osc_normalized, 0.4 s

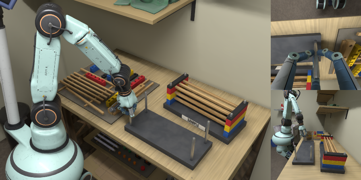R 280 -169 115, 18 3 -98, 51 85 12, 8, tips 0 -12 145, 11 6 145, -10 5 145. Base. Camera -426 -884 1033, 57 55 -61, 67 -74 -4

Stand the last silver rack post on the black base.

[0.001, -0.001, -0.003, 0.000, 0.000, 0.000, 0.79, 0.000, -0.064, 0.018, 0.065, 0.041, 0.025, -0.065, 0.033, 0.024, 0.000, 0.000, 0.000]
